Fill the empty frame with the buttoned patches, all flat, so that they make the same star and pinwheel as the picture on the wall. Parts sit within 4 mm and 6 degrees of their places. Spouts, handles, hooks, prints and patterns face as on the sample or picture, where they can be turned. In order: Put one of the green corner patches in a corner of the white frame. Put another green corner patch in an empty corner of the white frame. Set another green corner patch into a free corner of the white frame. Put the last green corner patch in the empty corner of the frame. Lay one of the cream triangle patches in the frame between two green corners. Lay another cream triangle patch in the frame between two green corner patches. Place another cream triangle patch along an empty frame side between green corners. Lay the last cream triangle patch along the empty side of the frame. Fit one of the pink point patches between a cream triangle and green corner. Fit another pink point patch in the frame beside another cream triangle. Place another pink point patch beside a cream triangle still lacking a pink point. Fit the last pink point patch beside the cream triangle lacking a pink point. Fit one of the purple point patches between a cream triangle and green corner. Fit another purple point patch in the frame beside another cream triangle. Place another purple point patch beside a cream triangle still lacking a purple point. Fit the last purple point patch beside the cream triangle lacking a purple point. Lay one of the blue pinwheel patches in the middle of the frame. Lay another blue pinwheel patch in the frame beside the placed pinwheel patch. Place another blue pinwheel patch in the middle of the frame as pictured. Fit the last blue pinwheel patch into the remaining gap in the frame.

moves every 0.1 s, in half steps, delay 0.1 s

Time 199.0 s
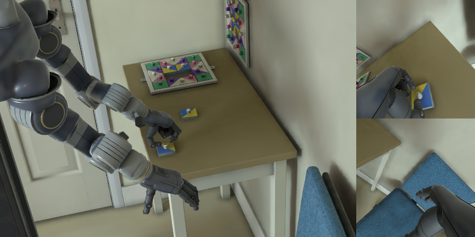C533 R473729505500600500598500521096t515488623i521606624m504606625r487607622l472604602e428721554 L467747596504600502408504461012t517472607i517434608m507457574r490460566l479461559e406725649

L498516499
L498508499i501505500
Lt500498500i500504500
hold
Lt500498500i500500499
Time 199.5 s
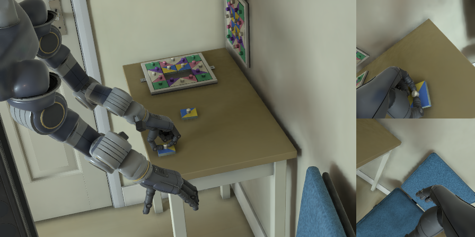C533 R473729505500600500598500521096t515488623i521606624m504606625r487607622l472604602e428721554 L467750596504600502408504461004t517467607i518440608m507457574r490460566l479461559e404726649

Lt500500499i500502499m500500499r500500499
Lm500500498r500500498l500500498
Li500503499m500500497r500500497
Lt500499500l500500498
Lm500500498r500499498l500500498
hold
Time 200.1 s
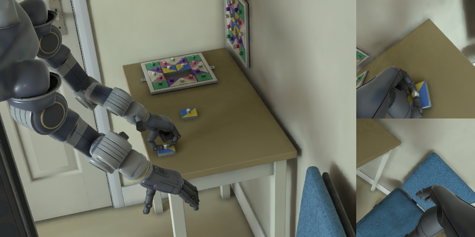C533 R473729505500600500598500521096t515488623i521606624m504606625r487607622l472604602e428721554 L467750596504600502408504461004t518467606i518441608m507457571r490460563l479461557e404726649

L497492501
L499482504
L500468511
L503456522
L506456549e499486527
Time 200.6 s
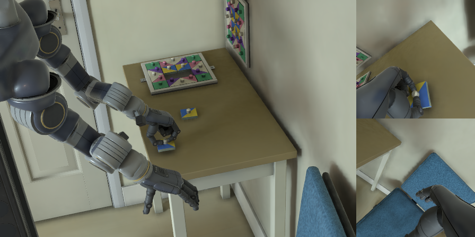C533 R473729505500600500598500521096t515488623i521606624m504606625r487607622l472604602e428721554 L467745597504600502408504461003t517467606i518441608m507457570r490459562l479461556e405725649

L509462575e480484544
L512478591500498500500e459486549
L512492598e446488549
L513498600e443486545
L513498598e445484540
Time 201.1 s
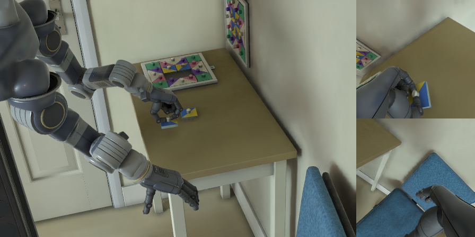C533 R473729505500600500598500521096t515488623i521606624m504606625r487607622l472604602e428721554 L470739620504600502409504460003t517467606i518441608m507457570r490459562l479461556e397722660

L513498598500498500500e449482535
L513498598e455482531
L513500598e460480528
L513500598e465480526
L513498598501498498500e472478524
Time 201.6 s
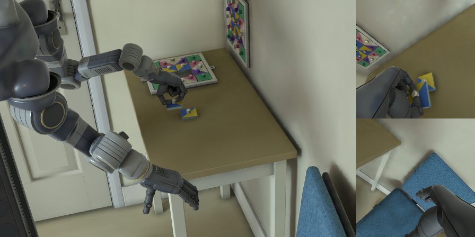C533 R473729505500600500598500521096t515488623i521606624m504606625r487607622l472604602e428721554 L474739647503600501409504459003t517467606i518441608m507457570r490459562l479461556e384717669

L513498598e479478524
L512498598e483476524
L512498596500498500500e488476521
L514498596e494476521
L514498596e499476521
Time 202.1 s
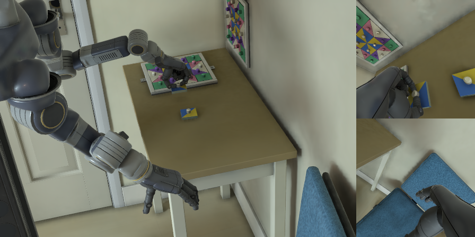C533 R473729505500600500598500521096t515488623i521606624m504606625r487607622l472604602e428721554 L478739674504600501409504458003t517467606i518441608m507457570r490459562l479461556e378710676

L512498598e503474522
L512498598501498498500e507474522
L514500596e512474519
L513502594e519474518
L511510582503498499500e519480513
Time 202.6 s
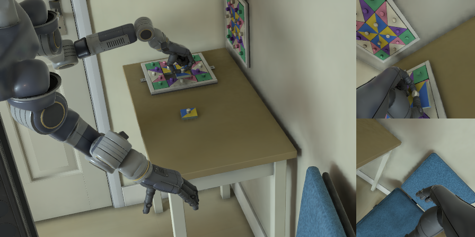C533 R473729505500600500598500521096t515488623i521606624m504606625r487607622l472604602e428721554 L483739702504600501410504457003t517467606i518441608m507457570r490459562l479461556e379703682

L508518567
L505518540
L501516520
hold
hold
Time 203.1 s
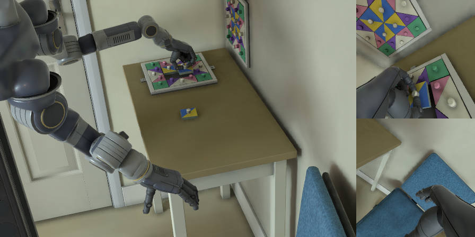C533 R473729505500600500598500521096t515488623i521606624m504606625r487607622l472604602e428721554 L484744715504600502410504456003t517467606i518441608m507457570r490459562l479461556e383700684

hold
hold
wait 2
L499496496
hold
hold
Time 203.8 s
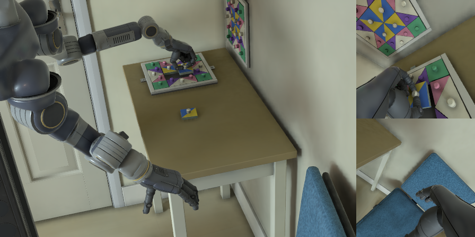C533 R473729505500600500598500521096t515488623i521606624m504606625r487607622l472604602e428721554 L484744715504600502410505456003t517467606i518441608m507457570r490459562l479461556e383700684

hold
L499506497500496500500
L499514497500492500500
L499516497
L499514497
L501508498
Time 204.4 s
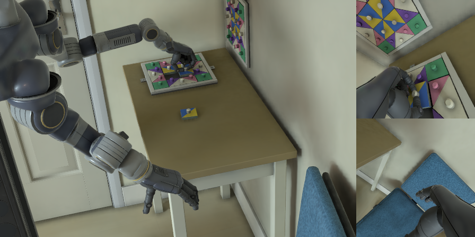C533 R473729505500600500598500521096t515488623i521606624m504606625r487607622l472604602e428721554 L484747715504600502412505453003t517467606i518441608m507457570r490459562l479461556e383702683

L502504501
L502502501
L500502500i500502500m500500499
Li500501500m500500499
L499496497t500501500i500499500m500500501
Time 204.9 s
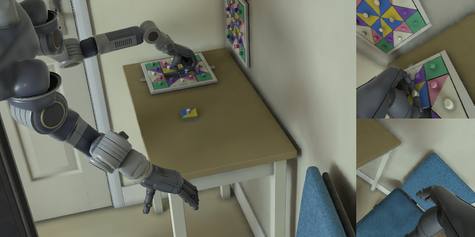C533 R473729505500600500598500521096t515488623i521606624m504606625r487607622l472604602e428721554 L485749715504600502412505453003t518467606i518441608m507457570r490459562l479461556e384702682

Lt500503500i500498499m500500501
Lt500504501i500496499
Lt500503500
Lt500501500i499497500m500500502r500500502l500500502
hold
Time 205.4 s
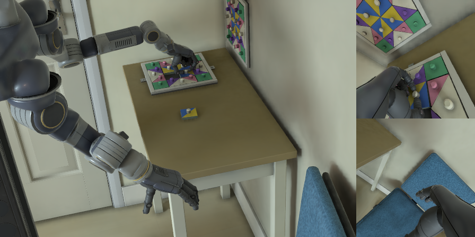C533 R473729505500600500598500521096t515488623i521606624m504606625r487607622l472604602e428721554 L485748715504600502412505453009t517471607i518438607m507457570r490459562l479461556e384702682

L499496497t500501500i500497500m499500503
L499486496i500498500r500501502l500500502
L499474491500498500500
L497462478500496500500
L498454459500494500500e498492506
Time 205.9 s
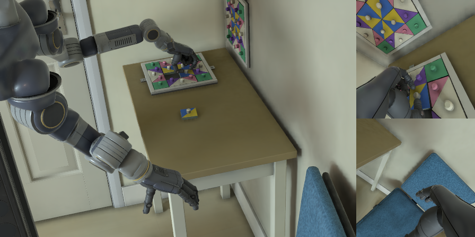C533 R473729505500600500598500521096t515488623i521606624m504606625r487607622l472604602e428721554 L485746714504600502412505453012t518472607i518434608m506457574r491460565l478461559e384702683

L499464432500492500500e498500499
L500480411500490500500e503514491
L499492402500488500500e510522484
L499496402499488502500e517522483
L500498400499488502500e523522483
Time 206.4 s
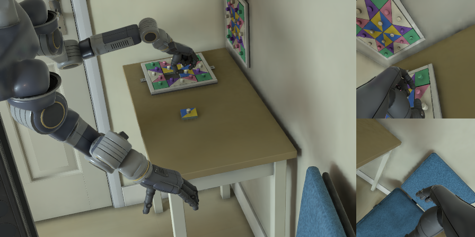C533 R473729505500600500598500521096t515488623i521606624m504606625r487607622l472604602e428721554 L485738696504600503416505446012t518472607i518434608m506457574r491460566l478461559e383704681

L500500400500488500500e528520482
L499500402500488500500e535518481
L501498403500488500500e542516479
L499500402499488502500e547516476
L499502402499488502500e551514476
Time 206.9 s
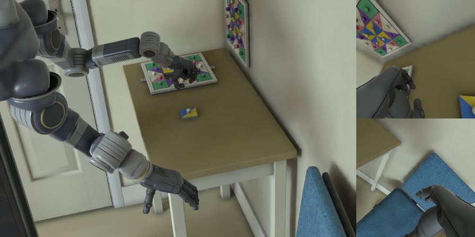C533 R473729505500600500598500521096t515488623i521606624m504606625r487607622l472604602e428721554 L485738669504600503423505436012t518472607i518434608m506457574r491460566l478461559e391710676

L500510406500490500500e551514471
L501518415500490500500e543514469
L498522440e528512474
L499520468500496500500
L498512489
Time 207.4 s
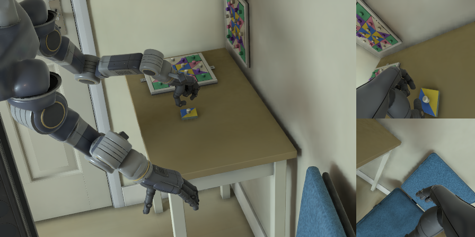C533 R473729505500600500598500521096t515488623i521606624m504606625r487607622l472604602e428721554 L486742646503600503429505429012t518472607i518434608m506457574r491460566l478461559e402713669

L499504497
hold
hold
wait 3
L497498501
hold
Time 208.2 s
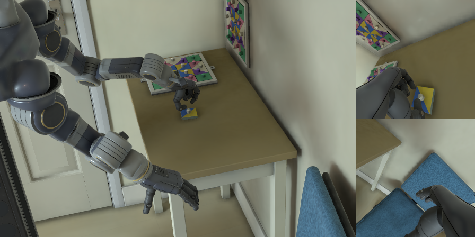C533 R473729505500600500598500521096t515488623i521606624m504606625r487607622l472604602e428721554 L486744645503600503430504429012t518472607i518434608m506457574r491460566l478461559e403714667

hold
hold
L498510499
L498522499
L498526499
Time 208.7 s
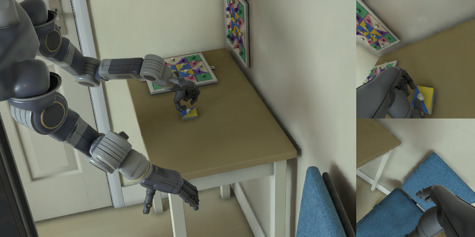C533 R473729505500600500598500521096t515488623i521606624m504606625r487607622l472604602e428721554 L486745645503600503430505429012t518472607i518434608m506457574r491460566l478461559e402715667

L498522499t500496500i500504500
L498514499t500495500i500505500
L498508499i500505500
Li501505500
Lt500498500
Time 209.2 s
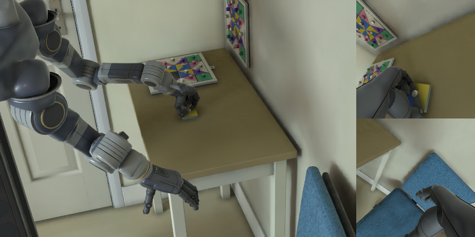C533 R473729505500600500598500521096t515488623i521606624m504606625r487607622l472604602e428721554 L486750645503600503430504429005t518468607i518439608m506457574r491460566l478461559e400716666

Lt500501500i500501500
Lt500501499i500501499m500500499r499500499l501500499
Lm500500498r499500498l501500498
Lt500498499i500503499m500500497r500500497l500500497
hold
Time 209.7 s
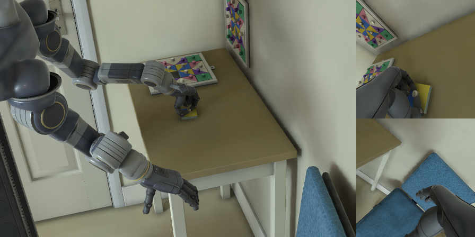C533 R473729505500600500598500521096t515488623i521606624m504606625r487607622l472604602e428721554 L486750645503600503430504429005t517469606i518441608m506457572r490460564l479461558e400717666

Lm500499498r500499498
hold
L498492499l501499499
L499482502
L497466509
L493456521500498500500e504482518
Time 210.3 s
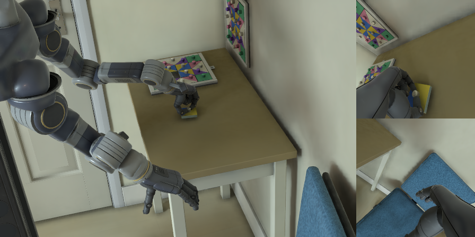C533 R473729505500600500598500521096t515488623i521606624m504606625r487607622l472604602e428721554 L486748645503600503430505428004t517467606i518441608m506456570r490459562l479460556e400716666

L487454548e488480528
L481462576500496500500e470484530
L479478594e452488527
L476492602500496500500e446490521
L475498606500496500500e447492517
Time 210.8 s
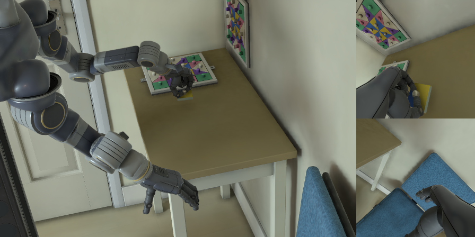C533 R473729505500600500598500521096t515488623i521606624m504606625r487607622l472604602e428721554 L482739661503600503432505427004t518467606i518441608m506456570r490459562l479460556e394712673

L475498604500496500500e452490517
L475498604500496500500e457488514
L475498604500494500500e462486512
L475500604e468486512
L476502602503496499500e473486511
